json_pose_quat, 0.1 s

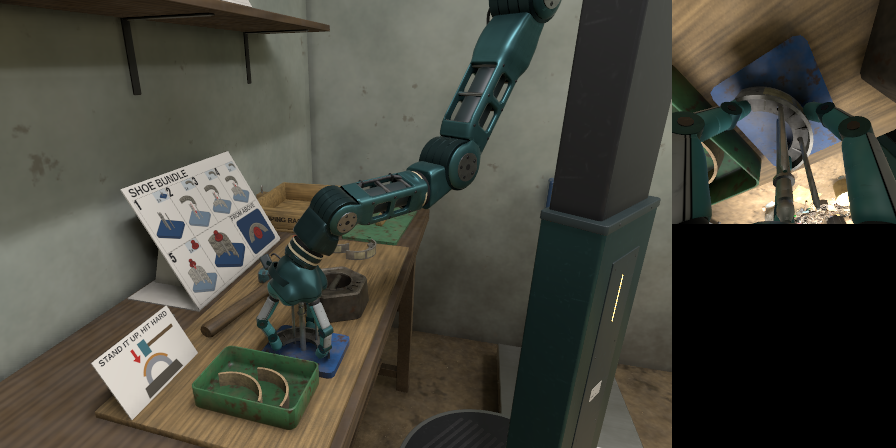R 140 488 46, 1 -5 -100, -43 -90 4, 66, tips 0 -46 153, 27 16 157, -40 23 153. Base. Camera -413 839 501, 74 -57 -35, -62 -79 -2
{"arm": {"position": [0.140, 0.488, 0.046], "rotation": [0.025, 0.975, -0.221, 0.011], "gripper": 0.066, "thumb": [0.000, -0.046, 0.153], "index": [0.027, 0.016, 0.157], "middle": [-0.040, 0.023, 0.153]}, "base": [0.000, 0.000, 0.000]}

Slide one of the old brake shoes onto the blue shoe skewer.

{"arm": {"rotation": [0.024, 0.975, -0.221, 0.011], "gripper": 0.052, "thumb": [0.000, -0.046, 0.152], "index": [0.024, 0.014, 0.155], "middle": [-0.038, 0.022, 0.152]}}
